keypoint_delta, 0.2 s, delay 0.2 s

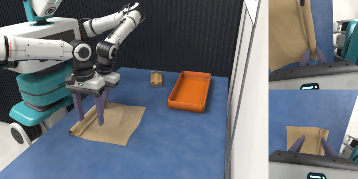R -181 459 676, 0 100 -1, -92 1 39, 75. L -176 497 848, -22 97 10, -90 -24 35, 27. Base. Camera 515, -2 45 89, 100 5 0

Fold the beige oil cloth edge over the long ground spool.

R455527521500501502498499499 L500500500509502497491498504 B500500500
